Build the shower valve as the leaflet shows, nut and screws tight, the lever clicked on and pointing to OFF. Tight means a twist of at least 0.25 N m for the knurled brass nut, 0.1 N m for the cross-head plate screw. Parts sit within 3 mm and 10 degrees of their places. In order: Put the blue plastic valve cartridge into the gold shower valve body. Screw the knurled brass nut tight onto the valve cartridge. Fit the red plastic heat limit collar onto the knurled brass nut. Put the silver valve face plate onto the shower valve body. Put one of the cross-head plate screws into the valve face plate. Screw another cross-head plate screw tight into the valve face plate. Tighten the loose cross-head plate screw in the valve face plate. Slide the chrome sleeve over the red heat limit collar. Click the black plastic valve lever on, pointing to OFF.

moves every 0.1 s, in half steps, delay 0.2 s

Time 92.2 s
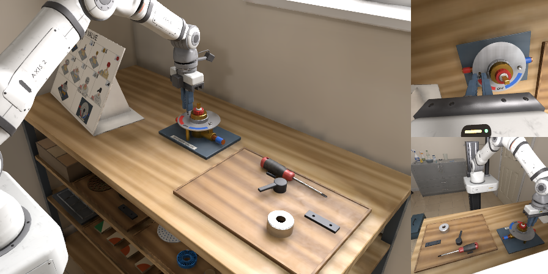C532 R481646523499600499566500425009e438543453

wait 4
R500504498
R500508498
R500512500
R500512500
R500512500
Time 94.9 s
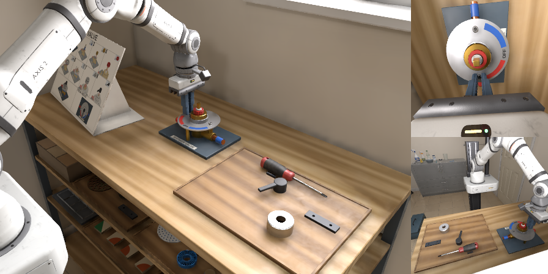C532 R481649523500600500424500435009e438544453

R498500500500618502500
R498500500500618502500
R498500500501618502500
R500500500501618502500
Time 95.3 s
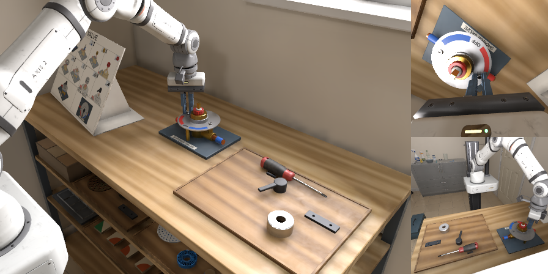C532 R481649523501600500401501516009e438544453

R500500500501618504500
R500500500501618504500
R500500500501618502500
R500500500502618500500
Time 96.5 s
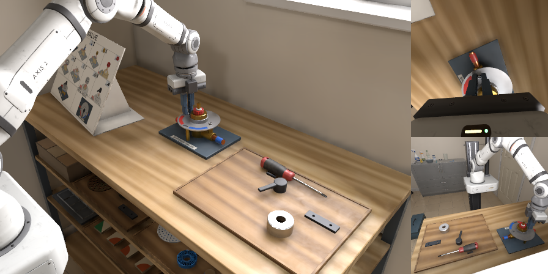C532 R481650523500600500593500537009e438544454

R500500500500572502500
R500500500500540500500
hold
hold
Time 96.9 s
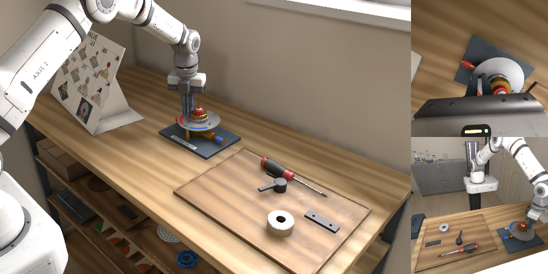C532 R481650523500600499597500475009e438545454

hold
R500500500500500500510
R500500500500494500505
R500500500500470500500
R499498498500440498500
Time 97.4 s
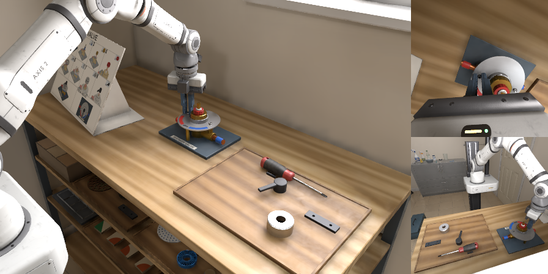C532 R481650523500600499596500473014e438545454

R499498498500412498500
R500498500500392498500
R500500500498384500500
R500500500499382498500
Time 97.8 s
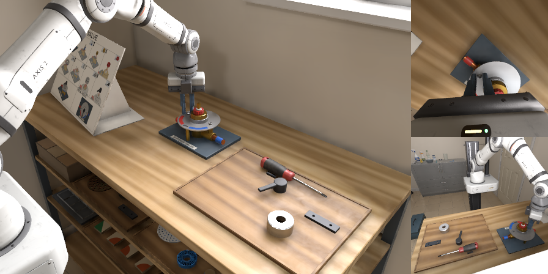C532 R481649523500600500599500513014e438544453

R500500500500382498500
R500498500500382498500
R500500498498382500500
R500500500498382500500
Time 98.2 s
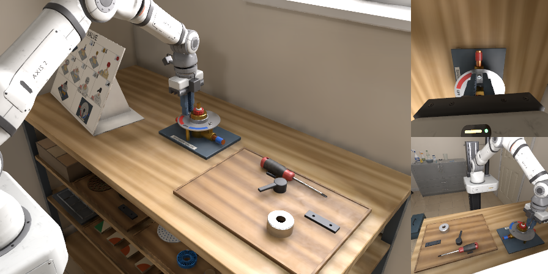C532 R481649523501600500546499589014e438544453

R500500500499382498500
R500500500500382498500
R498498500500382498500
R500500498499382498500
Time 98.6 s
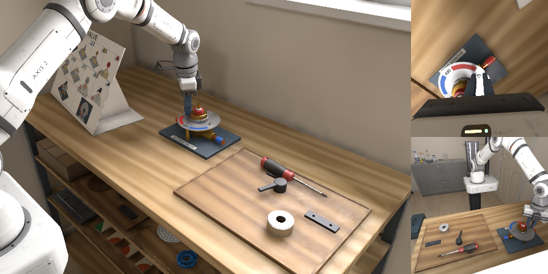C532 R481650523501600500472500596014e438544453

R500500500499382498500
R500500500498382500500
R498498500498382500500
R500500500500382498500
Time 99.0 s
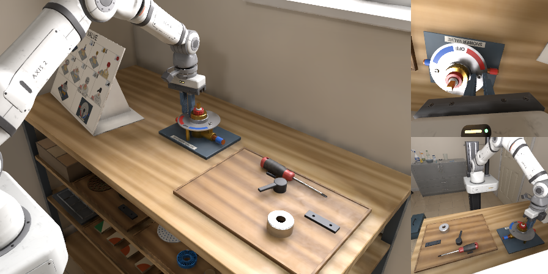C532 R481650523500600501409500541014e438544453

R500500500500382498500
R500500498499382498500
R500498498499382498500
R500498500500382498500
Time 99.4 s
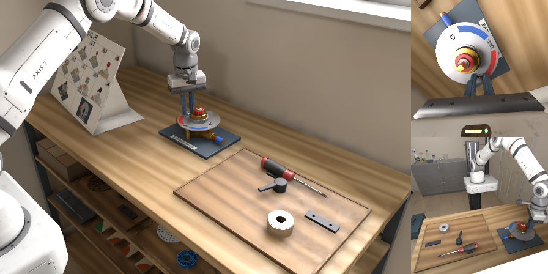C532 R481650523500600501410500457014e438544453

R500498500500382498500
R500500500500380498500
R498500500499380498500
R500500500499386498500
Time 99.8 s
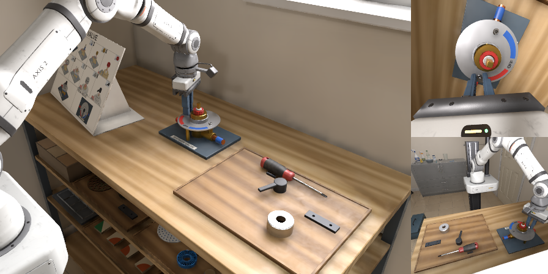C532 R481649523500600500475500403014e438544453

R500500500500404500500
R500500500500428500500
R500500500500460500500
hold
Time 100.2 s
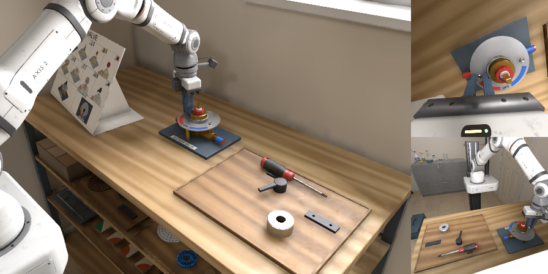C532 R481650523499600500553500415014e438544454

R500498500500498500500
hold
R500498500500500500486
hold
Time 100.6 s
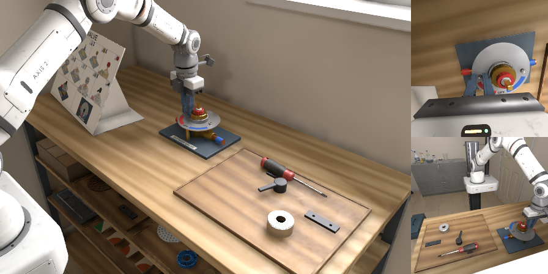C532 R481650523499600500567500426014e438545454

hold
hold
hold
hold
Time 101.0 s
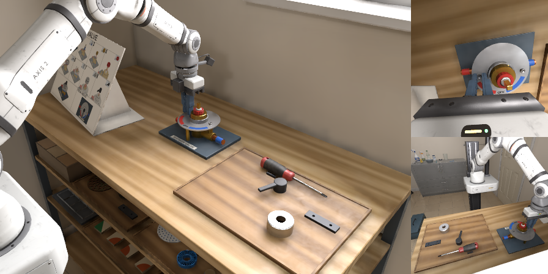C532 R481649523499600500567500426009e439545454

R498500500500506500500
R498500500500530500500
R498500500500560500500
R498500500502590500500
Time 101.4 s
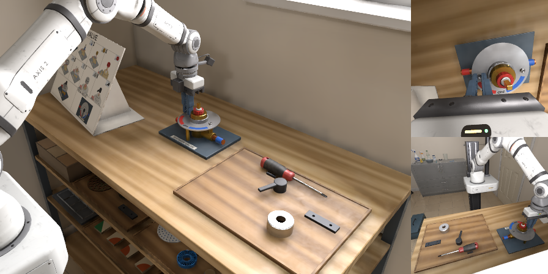C532 R481649523499600500566500425009e438545454

R498500500501608502500
R498500500501616502500
R498500500500618502500
R498500500500618502500
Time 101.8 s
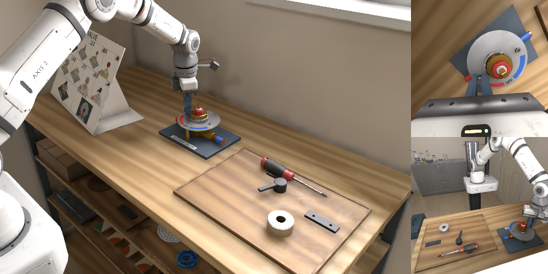C532 R481649523500600500513500401009e438544453

R498500500501618502500
R498500500501618502500
R500500500501618502500
R500500500501620502500
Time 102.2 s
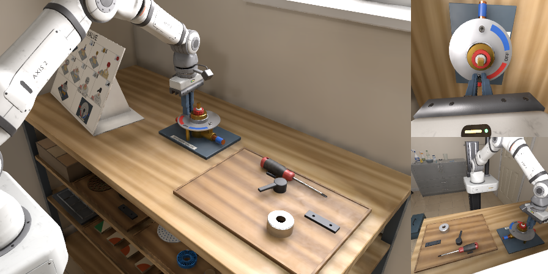C532 R481650523500600500425500434009e438544453

R500500502501620502500
R500500500501618502500
R500500500501618502500
R500500500501618502500
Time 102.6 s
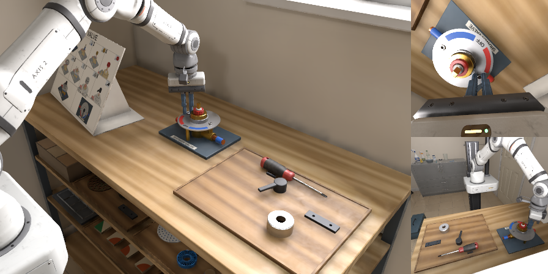C532 R481650523500600501400500505009e438544453

R500500500501618502500
R500500500501618502500
R500500500501618502500
R500500500501618502500
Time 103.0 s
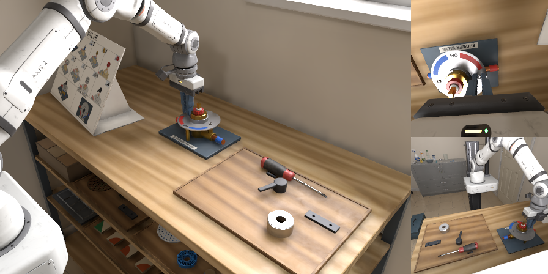C532 R481650523501600500439500579009e438544453

R500500500500618502500
R500500500500618502500
R500500500502618500500
R500500498502618500500
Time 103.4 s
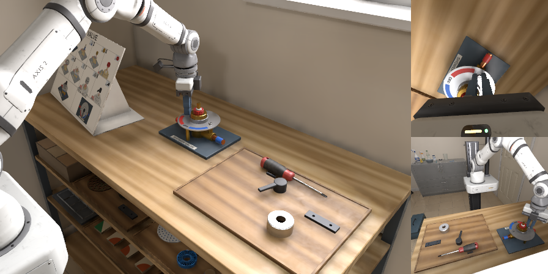C532 R481650523500600500521500598009e438544454

R500500498501618502500
R500500498500618502500
R500500498500616502500
R500500498500598502500
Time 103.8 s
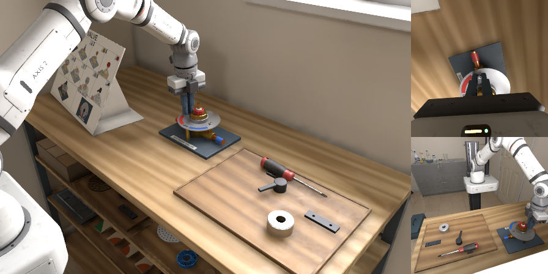C532 R481650523500600500588500548009e438544453

R500500498500572500500
R500500498500540500500
hold
hold
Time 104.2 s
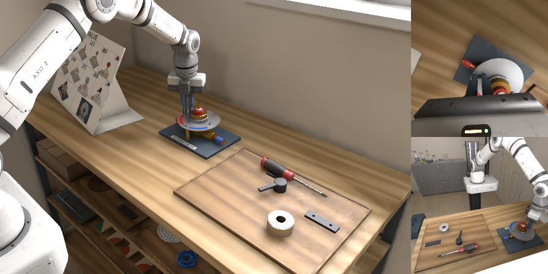C532 R481650523500600500598500479009e438544454

hold
R499500498500498500510
R499500498500492500505
R500500500500468500500
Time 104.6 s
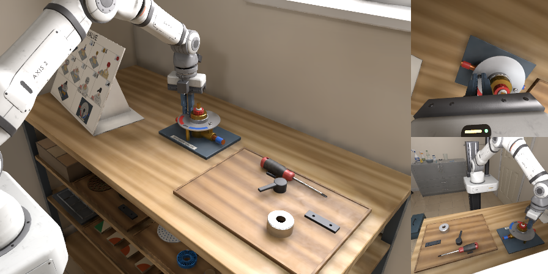C532 R481650523500600500596500473009e438544454

R500500500498440500500
R500500500499412498500
R500498500500392498500
R500498500500384498500
